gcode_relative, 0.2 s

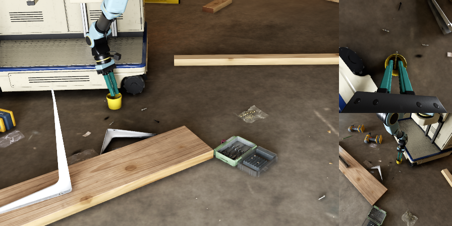R 250 -381 71, 25 -21 -94, -60 -80 2, 14. Camera 446 -1980 924, 2 86 -52, 100 -3 -1

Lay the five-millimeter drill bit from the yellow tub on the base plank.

G91 G1 X1.9 Y-1.7 Z-12.7
